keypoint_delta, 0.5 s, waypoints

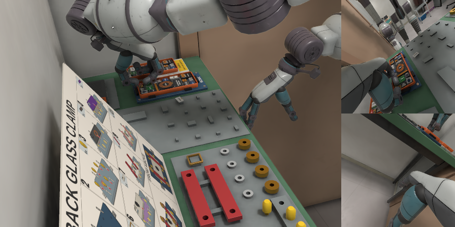R 227 731 1050, 9 100 2, -99 9 -4, 119, tips 21 -14 152, 30 130 154, 6 130 154. L -147 537 1011, -10 99 10, -95 -7 -31, 0, tips 24 -44 134, 27 -73 136, 8 -54 90. Base. Camera 1407, -6 54 84, 99 11 0

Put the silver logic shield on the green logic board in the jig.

Rt500500500i500500500m500500500 L500462500t500500500i500500500m500500503 B500500500
